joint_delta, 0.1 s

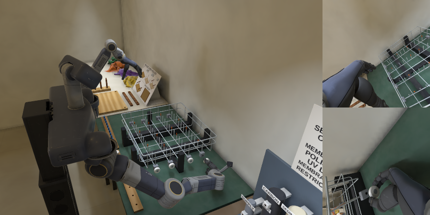R joints 23 61 -82 29 139 -51 38, 678 -66 69, 1 100 0, 64 0 -77, 28, tips 15 24 124, 24 66 125, 6 67 125, -10 42 56, -22 42 51. L joints 83 97 -38 83 90 -106 3, 400 460 446, 0 0 -100, -100 0 0, 96, tips 15 12 123, 21 -106 124, 4 -106 125, -13 -107 122, -28 -104 102. Torso joints 575. Base. Camera 29 -911 986, 34 81 -48, 92 -39 0

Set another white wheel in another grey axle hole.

R502500498505498504502485t502515496i499493498m499492497r500500500l500500500 B500500500
